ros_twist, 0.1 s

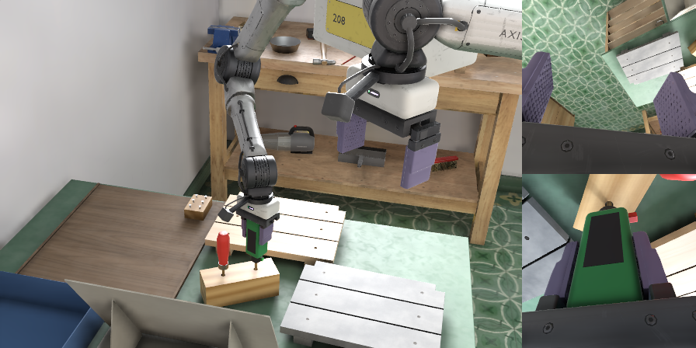R 202 -179 177, 3 1 -100, 26 -96 -1, 42. L 461 410 733, 0 0 -100, 0 -100 0, 94. Base. Camera 979 855 1088, -53 -69 -50, -80 60 2

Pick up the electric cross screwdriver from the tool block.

right_twist: {linear: {x: -0.005, y: -0.002, z: 0.122}, angular: {x: 0.00, y: 0.00, z: 0.00}}
right_gripper: {position: 0.032}
left_twist: {linear: {x: 0.000, y: 0.000, z: 0.000}, angular: {x: 0.00, y: 0.00, z: 0.00}}
left_gripper: {position: 0.094}
cmd_vel: {linear: {x: 0.000, y: 0.000}, angular: {z: 0.00}}
